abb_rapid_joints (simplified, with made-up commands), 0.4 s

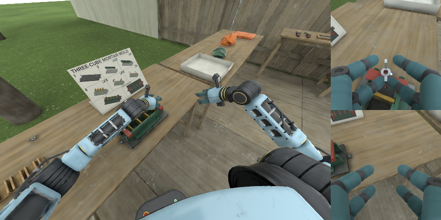R joints -25 53 33 133 57 -65 102, 471 -371 176, 76 11 -64, 14 -99 0, 34, tips 19 -25 131, 19 25 131, -19 25 131, -19 -25 131. L joints 52 8 -65 85 23 -48 122, 587 -142 127, 65 -57 -50, -66 -75 0, 19, tips 19 18 131, 19 -18 131, -19 -8 128, -19 8 128. Torso joints 704. Base. Camera 125 -29 563, 62 -24 -75, -36 -93 0
T_ROB_R: MoveAbsJ [-25.2,53.5,33.4,133.4,56.5,-64.7,102.4], v10, fine, tool0;
T_ROB_R: g_MoveTo 33.7;
T_ROB_R: Set_thumb [18.6,-24.8,131.0];
T_ROB_R: Set_index [18.6,25.1,131.3];
T_ROB_R: Set_middle [-18.6,24.8,131.1];
T_ROB_R: Set_ring [-18.6,-24.7,131.0];
T_ROB_L: MoveAbsJ [52.4,7.9,-65.3,85.3,22.7,-47.8,121.9], v10, fine, tool0;
T_ROB_L: g_MoveTo 19.4;
T_ROB_L: Set_thumb [18.6,17.7,131.1];
T_ROB_L: Set_index [18.6,-17.9,130.9];
T_ROB_L: Set_middle [-18.6,-7.8,128.3];
T_ROB_L: Set_ring [-18.6,7.9,128.1];
Set_torso [703.8];
Set_base [0.0,0.0,0.0];

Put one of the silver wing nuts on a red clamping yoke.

T_ROB_R: g_MoveTo 33.5;
T_ROB_R: Set_thumb [18.6,-24.7,131.0];
T_ROB_R: Set_index [18.6,24.9,131.3];
T_ROB_R: Set_middle [-18.6,25.1,131.1];
T_ROB_R: Set_ring [-18.6,-23.9,130.3];
T_ROB_L: MoveAbsJ [50.4,7.6,-65.9,84.8,19.4,-46.6,123.0], v40, fine, tool0;
T_ROB_L: g_MoveTo 19.7;
T_ROB_L: Set_thumb [18.6,17.9,131.2];
T_ROB_L: Set_index [18.6,-17.5,131.1];
T_ROB_L: Set_middle [-18.6,2.9,122.9];
T_ROB_L: Set_ring [-18.6,-2.7,122.7];
